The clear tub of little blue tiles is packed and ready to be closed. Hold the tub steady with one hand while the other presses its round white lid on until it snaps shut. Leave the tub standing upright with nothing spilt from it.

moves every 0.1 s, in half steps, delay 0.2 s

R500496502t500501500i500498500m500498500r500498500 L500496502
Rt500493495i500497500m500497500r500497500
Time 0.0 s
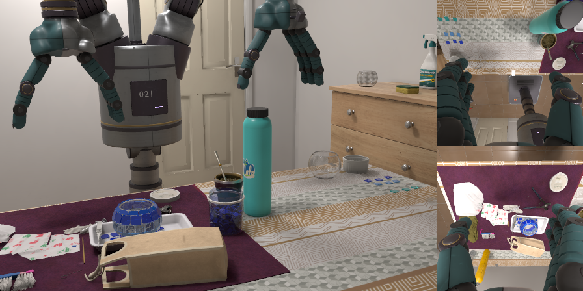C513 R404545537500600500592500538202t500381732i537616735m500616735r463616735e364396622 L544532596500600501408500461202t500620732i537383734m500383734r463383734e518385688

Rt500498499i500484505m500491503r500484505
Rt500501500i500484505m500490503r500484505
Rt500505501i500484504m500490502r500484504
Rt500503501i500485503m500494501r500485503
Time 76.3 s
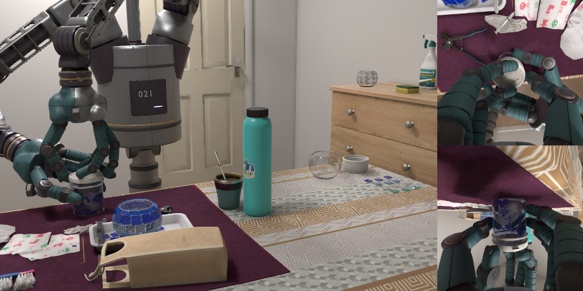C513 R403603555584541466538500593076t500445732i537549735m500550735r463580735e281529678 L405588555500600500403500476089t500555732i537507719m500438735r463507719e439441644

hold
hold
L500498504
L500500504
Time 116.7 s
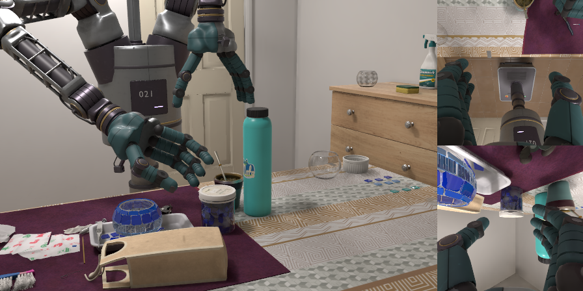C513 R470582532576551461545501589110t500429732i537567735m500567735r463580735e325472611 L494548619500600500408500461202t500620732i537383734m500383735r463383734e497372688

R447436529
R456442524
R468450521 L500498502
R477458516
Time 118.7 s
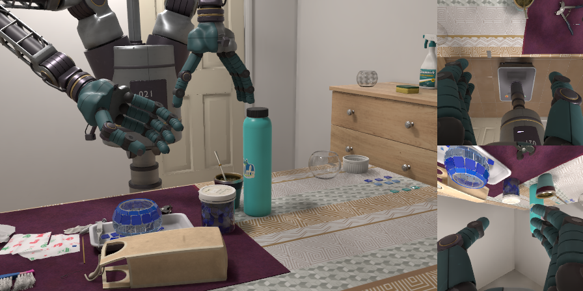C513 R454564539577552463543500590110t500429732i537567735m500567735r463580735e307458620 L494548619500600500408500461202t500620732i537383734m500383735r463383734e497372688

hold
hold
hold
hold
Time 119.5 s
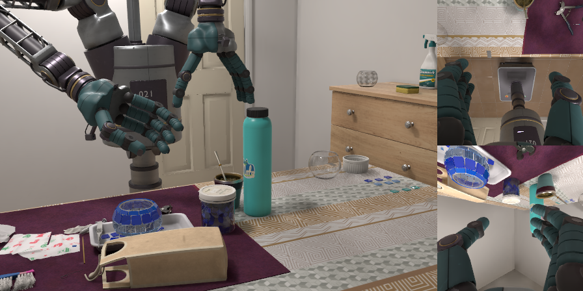C513 R454564539577552463543500590110t500429732i537567735m500567735r463580735e307458620 L494548619500600500408500461202t500620732i537383734m500383735r463383734e497372688

hold
hold
hold
hold
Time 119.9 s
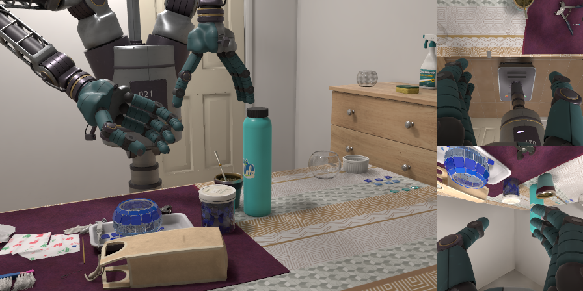C513 R454564539577552463543500590110t500429732i537567735m500567735r463580735e307458620 L494548619500600500408500461202t500620732i537383734m500383735r463383734e497372688

hold
hold
hold
hold
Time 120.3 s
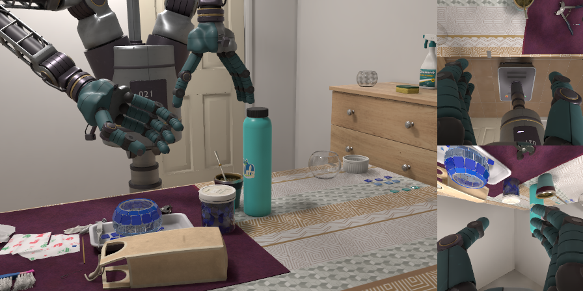C513 R454564539577552463543500590110t500429732i537567735m500567735r463580735e307458620 L494548619500600500408500461202t500620732i537383734m500383735r463383734e497372688

hold
hold
hold
hold
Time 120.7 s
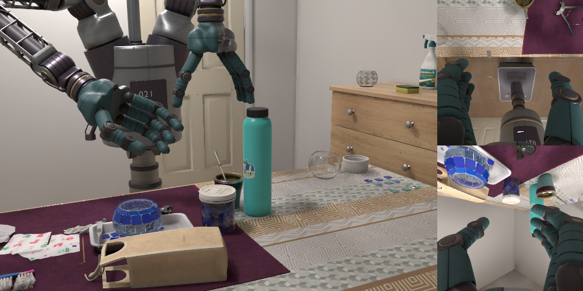C513 R454564539577552463543500590110t500429732i537567735m500567735r463580735e307458620 L494548619500600500408500461202t500620732i537383734m500383735r463383734e497372688

hold
hold
hold
hold
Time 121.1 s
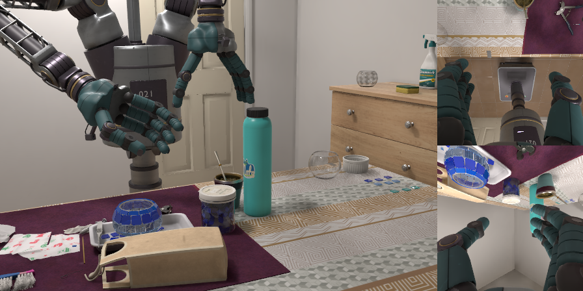C513 R454564539577552463543500590110t500429732i537567735m500567735r463580735e307458620 L494548619500600500408500461202t500620732i537383734m500383735r463383734e497372688

hold
hold
hold
hold
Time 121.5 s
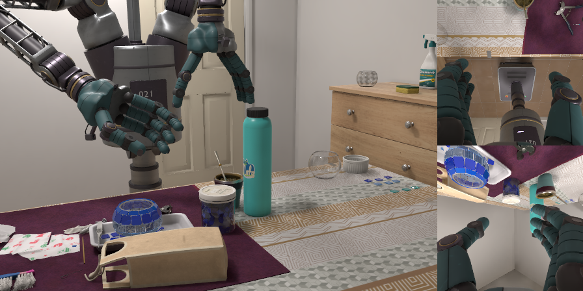C513 R454564539577552463543500590110t500429732i537567735m500567735r463580735e307458620 L494548619500600500408500461202t500620732i537383734m500383735r463383734e497372688

hold
hold
hold
hold
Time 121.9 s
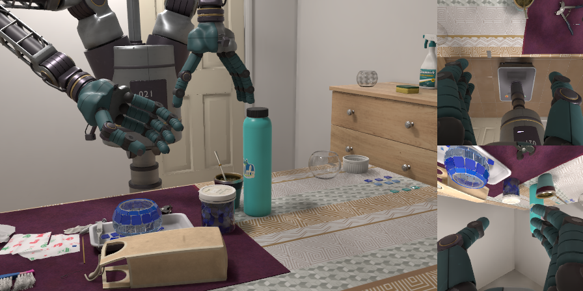C513 R454564539577552463543500590110t500429732i537567735m500567735r463580735e307458620 L494548619500600500408500461202t500620732i537383734m500383735r463383734e497372688

hold
hold
hold
hold
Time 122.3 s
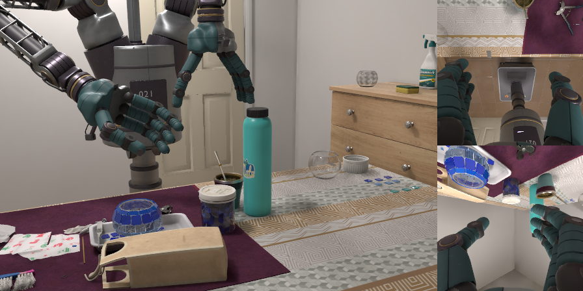C513 R454564539577552463543500590110t500429732i537567735m500567735r463580735e307458620 L494548619500600500408500461202t500620732i537383734m500383735r463383734e497372688

hold
hold
hold
hold
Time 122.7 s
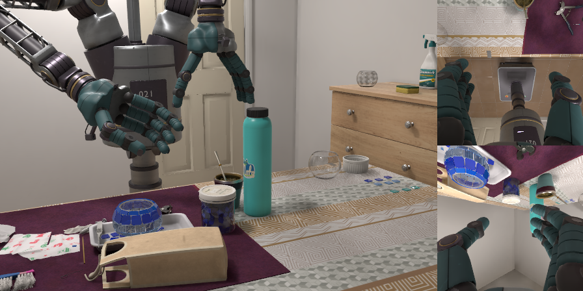C513 R454564539577552463543500590110t500429732i537567735m500567735r463580735e307458620 L494548619500600500408500461202t500620732i537383734m500383735r463383734e497372688

done
